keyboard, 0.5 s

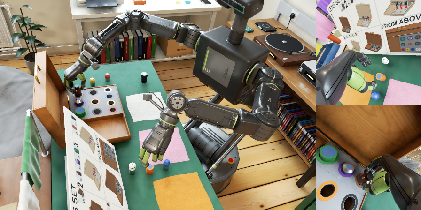R -316 794 905, 1 100 0, -92 1 -39, 25, tips 15 25 124, 24 64 126, 6 64 126, -10 43 56, -22 42 51. L 33 746 520, -1 100 0, 55 0 84, 50, tips 15 -14 124, 24 -79 126, 6 -79 125, -10 -40 66, -21 -39 59. Base. Camera 1635, 5 69 72, 100 -8 0

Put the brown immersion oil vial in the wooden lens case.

R> f13 x15 L> x1
